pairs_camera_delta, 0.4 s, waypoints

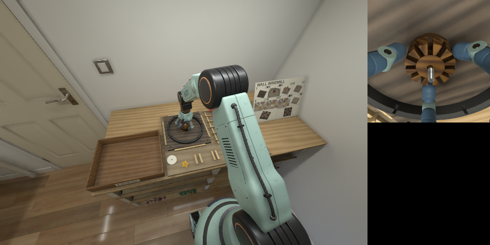R 13 22 855, 1 64 77, -67 -57 48, 58, tips 0 -36 146, 32 19 146, -32 19 147. Base. Head -12 50. Camera 1561, 0 -64 -77

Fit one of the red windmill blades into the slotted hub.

position x=+5 y=-25 z=-25 rotation rx=+0.0 ry=+0.5 rz=+0.6 grip=+1 thumb thumb_x=+0 thumb_y=-1 thumb_z=+0 index index_x=+0 index_y=+0 index_z=+0 middle middle_x=-1 middle_y=+1 middle_z=+0 | base forward=+0 left=+0 turn_left=+0.0
